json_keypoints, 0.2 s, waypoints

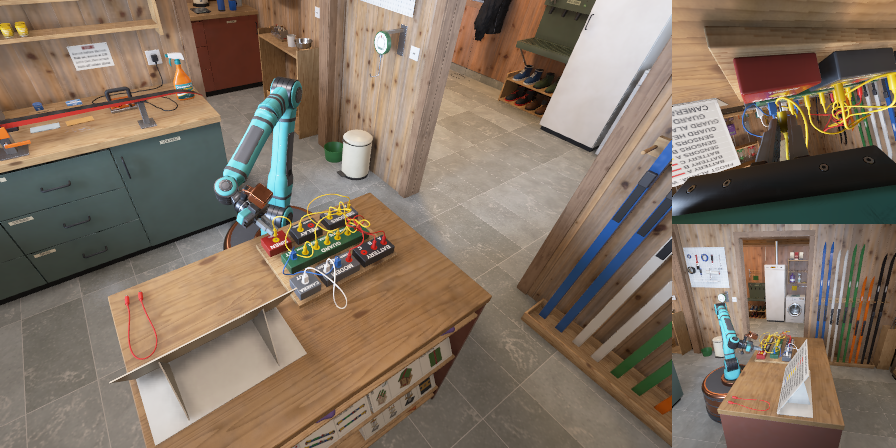R 499 -38 97, 67 64 -36, -69 72 0, 12. Base. Camera 1442 -65 979, -71 20 -67, 23 97 4
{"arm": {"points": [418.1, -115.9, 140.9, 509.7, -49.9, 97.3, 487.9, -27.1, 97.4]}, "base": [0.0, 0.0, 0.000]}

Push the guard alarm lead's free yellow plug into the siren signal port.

{"arm": {"points": [418.3, -115.4, 133.9, 505.9, -45.3, 90.2, 492.0, -30.8, 90.3]}, "base": [0.1, 0.1, 0.000]}
